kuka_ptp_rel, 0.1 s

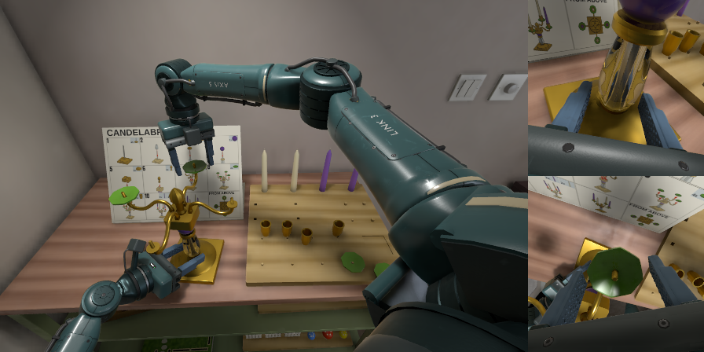R joints 100 25 -102 59 -77 88 36, 594 -189 234, -1 1 -100, -4 -100 -1, 72. L joints 27 8 -43 74 83 -39 115, 502 -107 44, 28 -90 -33, -96 -29 0, 54. Torso joints 485. Base. Head -35 37. Camera 99 -50 567, 65 -46 -61, -58 -81 0

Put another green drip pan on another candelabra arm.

R: PTP_REL {A1 0.79, A2 0.62, A3 0.20, A4 1.31, A5 0.21, A6 0.59, A7 0.70}
L: GRIP(54.2)
